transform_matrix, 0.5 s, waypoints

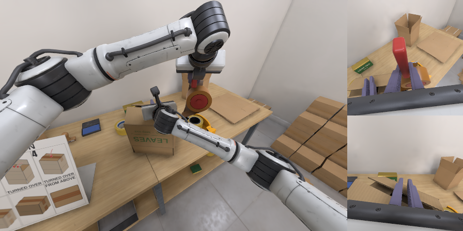R 644 134 276, 89 34 -30, 36 -93 0, 13. L 618 -46 405, 75 -2 -66, -2 -100 1, 22. Base. Camera 155 6 588, 78 5 -63, 7 -100 0
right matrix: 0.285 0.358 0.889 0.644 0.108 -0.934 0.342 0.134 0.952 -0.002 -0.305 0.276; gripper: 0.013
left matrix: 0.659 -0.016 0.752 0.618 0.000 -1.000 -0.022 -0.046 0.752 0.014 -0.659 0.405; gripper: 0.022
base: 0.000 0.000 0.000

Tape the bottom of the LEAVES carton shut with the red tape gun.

right matrix: 0.287 0.358 0.889 0.644 0.109 -0.934 0.341 0.134 0.952 0.000 -0.307 0.240; gripper: 0.014
left matrix: 0.660 -0.017 0.751 0.618 0.002 -1.000 -0.024 -0.046 0.751 0.017 -0.660 0.379; gripper: 0.000
